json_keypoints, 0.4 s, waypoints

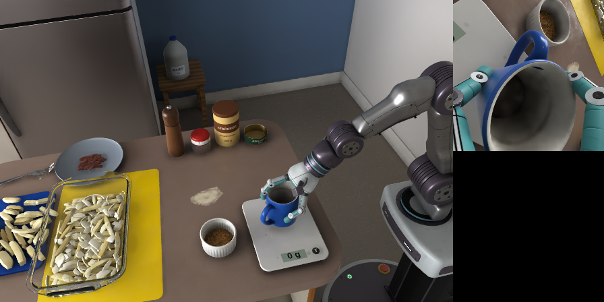R 482 -13 96, 65 -2 -76, 27 -93 26, 77, tips 0 -50 123, 33 19 122, -41 24 123. Camera 699 601 856, -12 -73 -67, -98 21 -5
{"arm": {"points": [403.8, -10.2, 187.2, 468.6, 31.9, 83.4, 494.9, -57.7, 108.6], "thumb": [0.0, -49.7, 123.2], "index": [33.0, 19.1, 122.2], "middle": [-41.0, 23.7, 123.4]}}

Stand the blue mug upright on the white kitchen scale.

{"arm": {"points": [404.2, -11.0, 186.1, 471.0, 24.3, 84.3, 492.9, -51.8, 105.1], "thumb": [-1.0, -18.7, 118.3], "index": [11.1, 5.1, 117.2], "middle": [-6.0, -6.3, 108.4]}}
